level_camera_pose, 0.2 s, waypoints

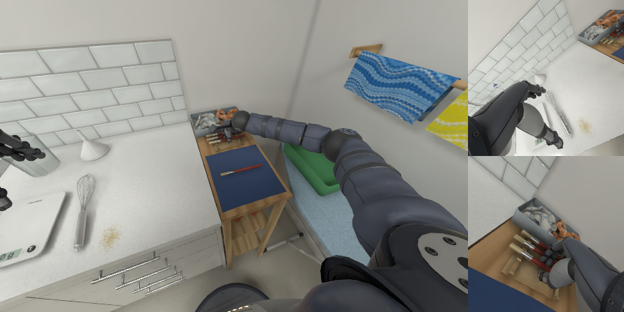R -31 505 609, -5 99 13, -33 -14 93, 17, tips 15 31 124, 23 63 125, 6 63 125, -10 41 66, -21 39 60. L -392 241 184, 0 100 0, 34 0 -94, 96, tips 15 12 123, 21 -106 124, 4 -106 125, -13 -107 122, -28 -104 102. Base. Head -20 46. Camera 1441, 0 72 70, 100 0 0
R492626402495599513467486593017t500500500i500500500m500500500r500500500l500500500 L402560296500600500534500406096t500500500i500500500m500500500r500500500l500500500 B500500500 E500500

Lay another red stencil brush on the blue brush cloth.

R492627402495599513467486593018t500501500i501499500m500501501l501501498 B500500501
